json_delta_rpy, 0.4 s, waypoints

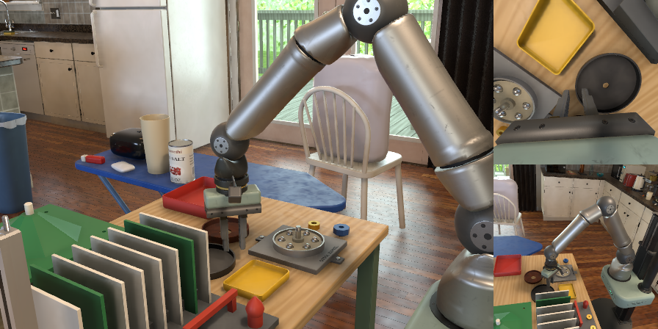R 518 41 39, 0 0 -100, 70 71 -1, 24. Base. Camera -58 817 533, 54 -78 -32, -83 -56 -2

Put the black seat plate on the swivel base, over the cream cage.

{"arm": {"position": {"x": -1.1, "y": 0.5, "z": -22.3}, "rotation": {"roll": 0.2, "pitch": -0.4, "yaw": 0.0}}, "base": {"forward": 0.1, "left": -0.1, "turn_left": 0.0}}
